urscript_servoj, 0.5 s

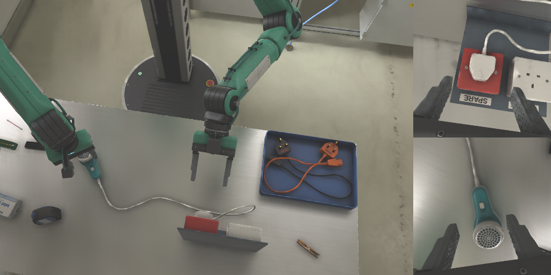R joints 78 10 -102 60 -94 71 14, 698 -43 977, 1 -1 -100, 60 -80 1, 61. L joints 20 36 -24 99 15 -51 32, 712 335 1040, 84 -1 -55, 1 100 0, 74. Torso joints 836. Camera 964 375 1876, -40 -7 -91, -17 99 -1
servoj([1.3565, 0.1811, -1.7887, 1.0413, -1.6432, 1.2456, 0.2530]) # right
rq_move(114) # right
servoj([0.3468, 0.6319, -0.4137, 1.7344, 0.2562, -0.8892, 0.5528]) # left
rq_move(83) # left
set_torso([0.836])

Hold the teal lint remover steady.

servoj([1.3699, 0.1852, -1.7827, 1.0538, -1.6359, 1.2617, 0.2567]) # right
servoj([0.3321, 0.6428, -0.4055, 1.7670, 0.2586, -0.9063, 0.5600]) # left
